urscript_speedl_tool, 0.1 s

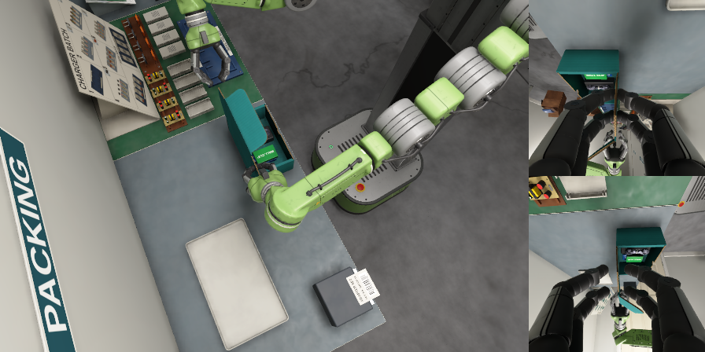R -158 868 639, 23 75 -63, 93 3 38, 22, tips 18 -19 147, 18 19 146, -18 19 146, -18 -19 147. L -33 906 351, -27 75 61, -92 -1 -39, 0, tips 18 5 145, 18 -7 146, -18 -7 146, -18 5 146. Base. Camera 1886, -1 93 36, 100 2 0

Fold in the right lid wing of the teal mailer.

speedl(in_tool([-0.009, 0.004, 0.089, 0.02, -0.02, -0.03]), a=5) # right
rq_move(219) # right
set_thumb([0.000, 0.026, -0.007]) # right
set_index([0.000, -0.031, -0.011]) # right
set_middle([0.000, -0.030, -0.011]) # right
set_ring([0.000, 0.040, -0.017]) # right
speedl(in_tool([0.000, 0.000, 0.000, 0.00, 0.00, 0.00]), a=5) # left
rq_move(255) # left
set_thumb([0.000, 0.040, 0.039]) # left
set_index([0.000, -0.052, 0.056]) # left
set_middle([0.000, -0.043, 0.052]) # left
set_ring([0.000, 0.055, 0.055]) # left
set_base([0.000, 0.000, 0.00])
